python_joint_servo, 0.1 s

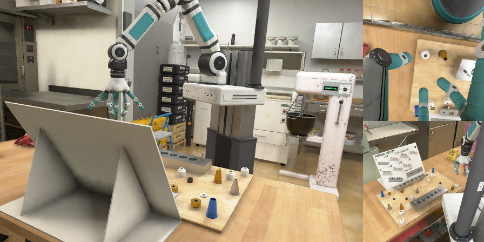R joints 2 26 115 0 40 -81, 537 -13 170, 0 0 -100, 19 98 0, 58, tips 0 -45 147, 113 -37 129, 20 27 147, -20 27 147, -113 -37 129. Torso joints 821. Base. Camera 830 1071 361, -48 -85 -19, -87 48 6
arm.servo_j([0.031, 0.450, 2.000, 0.003, 0.694, -1.415])
arm.gripper.move(0.058)
arm.move_thumb(0.000, -0.045, 0.147)
arm.move_index(0.113, -0.037, 0.129)
arm.move_middle(0.020, 0.027, 0.147)
arm.move_ring(-0.020, 0.027, 0.147)
arm.move_little(-0.113, -0.037, 0.129)
torso.move(0.821)
base.move(0.000, 0.000, 0.000)

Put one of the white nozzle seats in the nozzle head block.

arm.servo_j([0.027, 0.489, 1.998, 0.002, 0.659, -1.384])
arm.gripper.move(0.045)
arm.move_thumb(0.000, -0.034, 0.146)
arm.move_index(0.114, -0.037, 0.128)
arm.move_middle(0.017, 0.022, 0.146)
arm.move_ring(-0.017, 0.022, 0.146)
arm.move_little(-0.114, -0.037, 0.128)
